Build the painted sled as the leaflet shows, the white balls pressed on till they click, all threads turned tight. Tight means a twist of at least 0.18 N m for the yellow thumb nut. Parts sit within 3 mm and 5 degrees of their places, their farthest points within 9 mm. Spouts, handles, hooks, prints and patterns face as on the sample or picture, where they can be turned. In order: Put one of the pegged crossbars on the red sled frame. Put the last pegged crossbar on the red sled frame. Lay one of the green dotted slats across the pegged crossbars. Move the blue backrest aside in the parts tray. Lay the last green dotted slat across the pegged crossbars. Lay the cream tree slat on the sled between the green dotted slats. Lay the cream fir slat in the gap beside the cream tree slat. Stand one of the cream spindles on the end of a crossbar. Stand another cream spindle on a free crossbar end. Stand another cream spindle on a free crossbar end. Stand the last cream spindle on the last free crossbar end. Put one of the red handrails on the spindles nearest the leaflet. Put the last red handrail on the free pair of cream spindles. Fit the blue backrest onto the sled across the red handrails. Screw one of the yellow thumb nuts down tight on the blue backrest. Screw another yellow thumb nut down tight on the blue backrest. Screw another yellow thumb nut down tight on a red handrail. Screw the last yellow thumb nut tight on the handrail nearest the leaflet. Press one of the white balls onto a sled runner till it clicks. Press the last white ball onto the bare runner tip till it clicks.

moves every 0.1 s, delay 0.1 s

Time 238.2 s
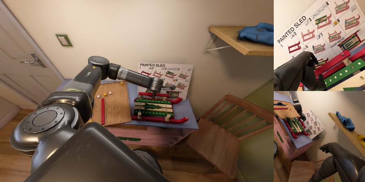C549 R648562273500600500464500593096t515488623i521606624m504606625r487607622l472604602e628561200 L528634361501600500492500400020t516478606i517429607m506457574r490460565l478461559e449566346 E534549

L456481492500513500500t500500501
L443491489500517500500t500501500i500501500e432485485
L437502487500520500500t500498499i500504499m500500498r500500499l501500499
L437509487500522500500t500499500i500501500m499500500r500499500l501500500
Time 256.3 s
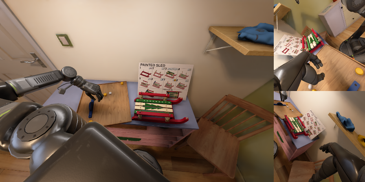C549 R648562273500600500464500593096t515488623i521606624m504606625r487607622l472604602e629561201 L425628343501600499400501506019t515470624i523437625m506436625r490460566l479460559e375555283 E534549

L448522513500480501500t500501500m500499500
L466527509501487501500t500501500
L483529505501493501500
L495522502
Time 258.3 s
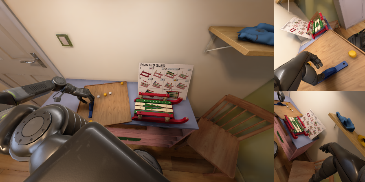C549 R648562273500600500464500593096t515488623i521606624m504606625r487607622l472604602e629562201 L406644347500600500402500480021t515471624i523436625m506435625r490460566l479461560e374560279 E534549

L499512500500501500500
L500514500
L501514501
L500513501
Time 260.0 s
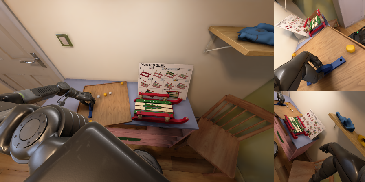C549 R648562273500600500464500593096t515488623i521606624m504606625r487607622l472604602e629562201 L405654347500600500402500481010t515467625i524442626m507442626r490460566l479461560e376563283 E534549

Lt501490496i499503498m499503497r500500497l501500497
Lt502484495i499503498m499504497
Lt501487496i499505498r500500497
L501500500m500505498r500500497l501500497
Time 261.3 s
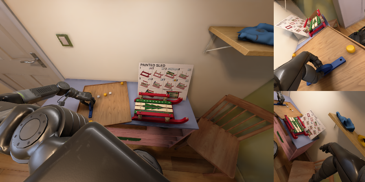C549 R648562273500600500464500593096t515488623i521606624m504606625r487607622l472604602e629562201 L406653347500600500402500481009t515465624i524442625m506442625r490460558l479461553e375563282 E534549

L534473498500503500500
L544474498500504500500r500499499l500499499
L549477498500504500500
L550480498499504500500
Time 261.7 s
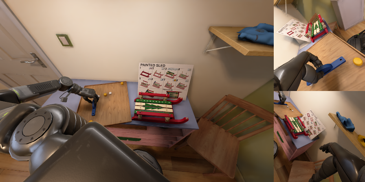C549 R648562273500600500464500593096t515488623i521606624m504606625r487607622l472604602e629562201 L418642347500600500401500484009t515465624i524442625m506442625r490459557l478460552e375558282 E534549

L551482497499504500500r500498499l500499499
L551483497500504500500
L551484497500505500500
L551483498500505499500
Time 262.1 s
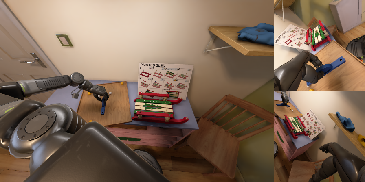C549 R648562273500600500464500593096t515488623i521606624m504606625r487607622l472604602e629562201 L439635346500600500401500490009t515465624i524442625m506442625r490457556l478458551e376555288 E534549

L551483497500505499500
L551483497500505500500
L551484497500505500500
L550484498500504500500
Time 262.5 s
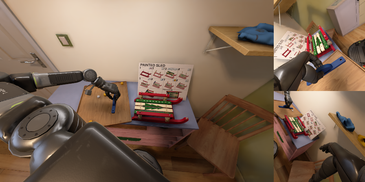C549 R648562273500600500464500593096t515488623i521606624m504606625r487607622l472604602e629562201 L460628345500600499400500497009t515465624i524442625m506442625r490457555l478458550e381554301 E534549

L550484497500504500500
L551483497500504499500
L551484497500504499500
L550485497500504500500e532496536
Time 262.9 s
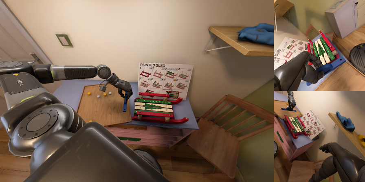C549 R648562273500600500464500593096t515488623i521606624m504606625r487607622l472604602e628562201 L481622344500600499400500504009t515465624i524442625m506442625r490457555l478458550e390554315 E534549

L547487497500504500500e534494534
L539492498e530494527
L529499498500501499500
L515504498
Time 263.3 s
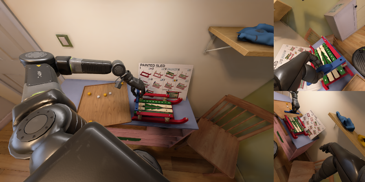C549 R648563273500600500464500593096t515488623i521606624m504606625r487607622l472604602e628562201 L500617343499600499400500509009t515465624i524442625m506442625r490457555l478458550e403552329 E534549

L504507499
L498506500500500500500
L498503500
hold
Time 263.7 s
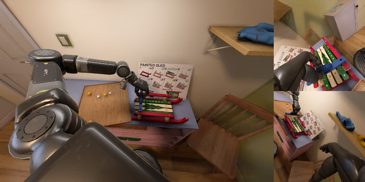C549 R648562273500600500464500593096t515488623i521606624m504606625r487607622l472604602e628562201 L505619342500600499400500509009t515465624i524442625m506442625r490457555l478458550e407552332 E534549

hold
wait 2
L499499499
L498499499
L498499499
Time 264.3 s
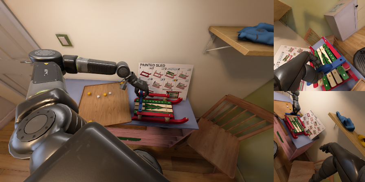C549 R648562273500600500464500593096t515488623i521606624m504606625r487607622l472604602e628562201 L504620342500600499400500509009t515465624i524442625m506442625r490457555l478458550e407552332 E534549

hold
L499499499
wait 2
L499501499501501500500
L500503498502501500500
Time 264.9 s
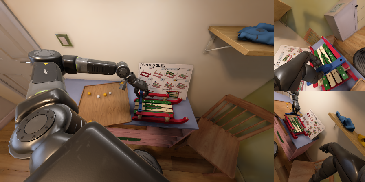C549 R648562273500600500464500593096t515488623i521606624m504606625r487607622l472604602e628562201 L504620342500600499400500509009t515465624i524442625m506442625r490457555l478458550e407552332 E534549

L500503498
L499502498
L499501499
Lt500489497i498507498
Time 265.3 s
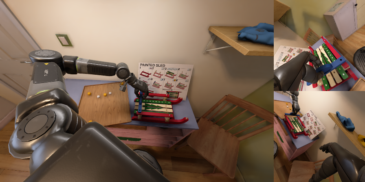C549 R648562273500600500464500593096t515488623i521606624m504606625r487607622l472604602e628562201 L504621342500600501401500510009t515465624i524442625m506442625r490457555l478458550e407553332 E534549

hold
hold
hold
L500500500
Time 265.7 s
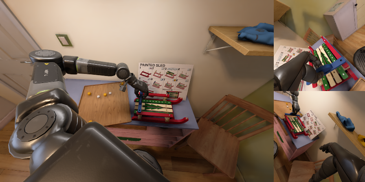C549 R648562273500600500464500593096t515488623i521606624m504606625r487607622l472604602e628562201 L504621342500600501401500510009t514466624i523442625m506442625r490457555l478458550e407553332 E534549

L500501500
L499502500
L499502500
L499502500
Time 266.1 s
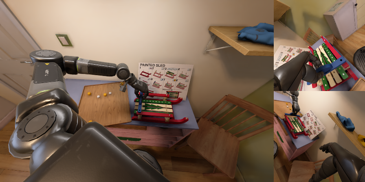C549 R648562273500600500464500593096t515488623i521606624m504606625r487607622l472604602e628562201 L504622342500600501401500510009t514466624i523442625m506442625r490457555l478458550e407553332 E534549

L500503499
L500505499
L499504499
hold
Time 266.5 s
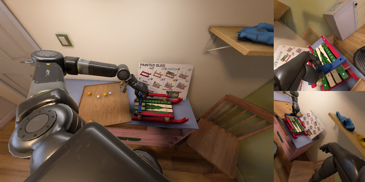C549 R648562273500600500464500593096t515488623i521606624m504606625r487607622l472604602e628562201 L504624342500600501400500510008t514466624i523443625m506442625r490457555l478458550e408553332 E534549

hold
hold
L499499498504499499500
L499498496508498499500
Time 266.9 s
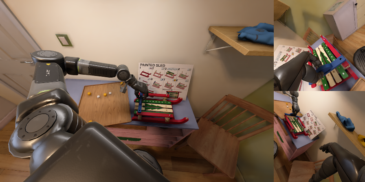C549 R648562273500600500464500593096t515488623i521606624m504606625r487607622l472604602e628562201 L504624342500600501400500510009t514466624i523443625m506442625r490457555l478458550e408553332 E534549

L499498496509498499500
L499499497507499499500
hold
L499500499
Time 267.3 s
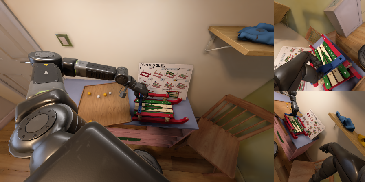C549 R648562273500600500464500593096t515488623i521606624m504606625r487607622l472604602e628562201 L504624341501599512400500508009t514466624i523443625m506442625r490457555l478458550e406553331 E534549

hold
hold
L499499498505499499500t502488496i500505498
L498498496509498499500
L499498495509498499500
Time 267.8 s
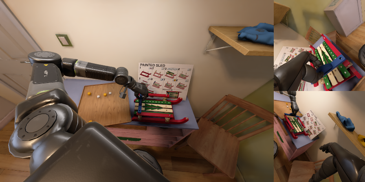C549 R648562273500600500464500593096t515488623i521606624m504606625r487607622l472604602e628562201 L504624341501599514400500507009t514466624i523443625m506442625r490457555l478458550e405554331 E534549

L499499497506498499500
L499500498
hold
L500500500501500500500
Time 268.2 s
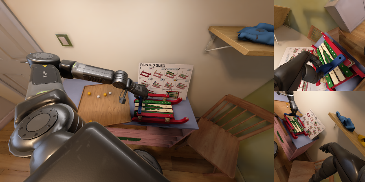C549 R648562273500600500464500593096t515488623i521606624m504606625r487607622l472604602e628562201 L504624340502597523400501505008t514465624i524443625m506442626r490457555l478458550e404554330 E534549

hold
hold
hold
L499494500
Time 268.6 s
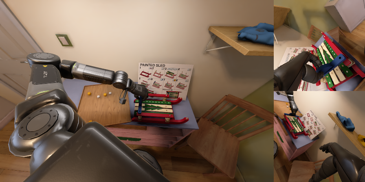C549 R648562273500600500464500593096t515488623i521606624m504606625r487607622l472604602e628562201 L504624340502597523400501505008t514465624i524443625m506442626r490457555l478458550e404554330 E534549

L499490499
L499488500
L499489500
Lt503488496
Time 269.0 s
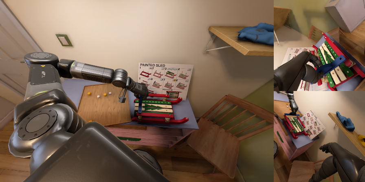C549 R648562273500600500464500593096t515488623i521606624m504606625r487607622l472604602e628562201 L504620340502597523400501504008t514465624i524442625m506442625r490457555l478458550e404554329 E534549

L500499500
hold
hold
hold
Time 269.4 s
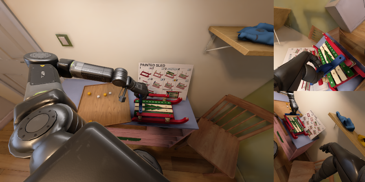C549 R648562273500600500464500593096t515488623i521606624m504606625r487607622l472604602e628562201 L504620340502597523400501505008t515465624i524442625m506442625r490457555l478458550e403553329 E534549

L499500499496501501500
L500500499494502501500
L500501499495501501500
hold
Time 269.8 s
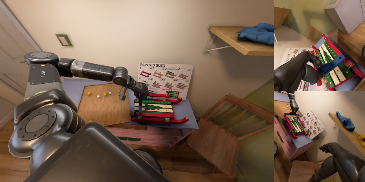C549 R648562273500600500464500593096t515488623i521606624m504606625r487607622l472604602e628562201 L504620340501598518400500506008t515465624i524442625m506442625r490457555l478458550e404553330 E534549

L499501500
L499501500
hold
L500500499
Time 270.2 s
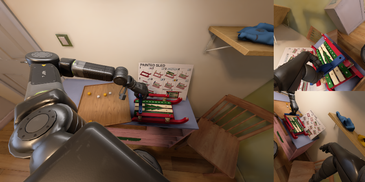C549 R648562273500600500464500593096t515488623i521606624m504606625r487607622l472604602e628562201 L504621340501599517400500506008t515465624i524442625m506442625r490457555l478458550e404553330 E534549

hold
hold
hold
L498499499501502500500
L498499499502503500500t501489496
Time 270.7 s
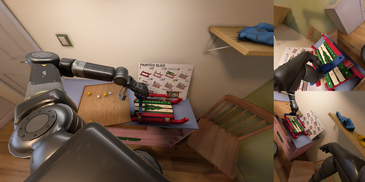C549 R648562273500600500464500593096t515488623i521606624m504606625r487607622l472604602e628562201 L504621340501598517400500506008t515465624i524442625m506442625r490457555l478458550e405553330 E534549

hold
L499500500
L499501500
L499502500
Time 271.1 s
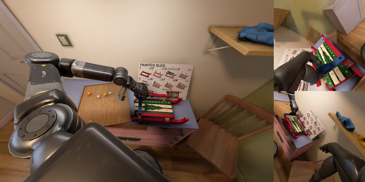C549 R648562273500600500464500593096t515488623i521606624m504606625r487607622l472604602e628562201 L504621340501598519400500508009t515465624i524442625m506442625r490457555l478458550e404553330 E534549

L500502500
L500502499
L499504499e501499501
L499506499e502497502
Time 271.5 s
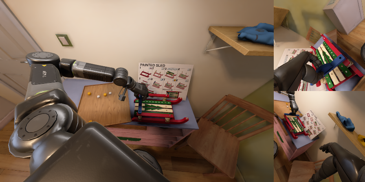C549 R648562273500600500464500593096t515488623i521606624m504606625r487607622l472604602e628562201 L504622340501598519400500508008t515465624i524442625m506442625r490457555l478458550e405554330 E534549

Re500498498 L499506500e501499502
hold
hold
hold
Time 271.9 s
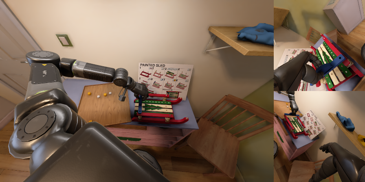C549 R648562273500600500464500593096t515488623i521606624m504606625r487607622l472604602e628561201 L504622340502598519400500508008t514466623i524443625m506443625r490457555l478458550e405553331 E534549

L499500500
L499496500
L499493500
L499490500
hold
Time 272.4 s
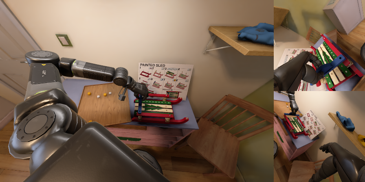C549 R648562273500600500464500593096t515488623i521606624m504606625r487607622l472604602e628561200 L504621340501598519400500508009t515466624i524442625m506442625r490457555l478458550e404553330 E534549

hold
L500500499
hold
hold
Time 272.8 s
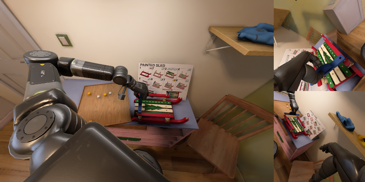C549 R648562273500600500464500593096t515488623i521606624m504606625r487607622l472604602e628561201 L504620340501598519400500508009t515466624i524442625m506442625r490457555l478458550e404552330 E534549

L499500500
hold
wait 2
L500502500499500500500
L501504500
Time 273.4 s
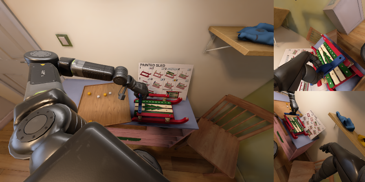C549 R648562273500600500464500593096t515488623i521606624m504606625r487607622l472604602e628561201 L504620340501598519400500508009t515466624i524442625m506442625r490457555l478458550e404552330 E534549

L501504500
L501502500
hold
hold
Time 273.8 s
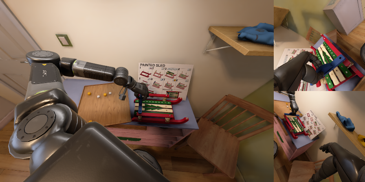C549 R648562273500600500464500593096t515488623i521606624m504606625r487607622l472604602e628561200 L504622340501598518400500508009t515466624i524442625m506442625r490457555l478458550e405553331 E534549

hold
L499499499
hold
L500501499
L500502499
hold
L499502500
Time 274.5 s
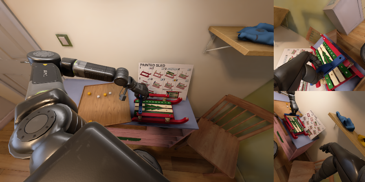C549 R648562273500600500464500593096t515488623i521606624m504606625r487607622l472604602e628561201 L505622340501598518400500508009t515466624i524442625m506442625r490457555l478458550e405553331 E534549

L499504500
L499505499t502489497i498506498
L500503499
hold
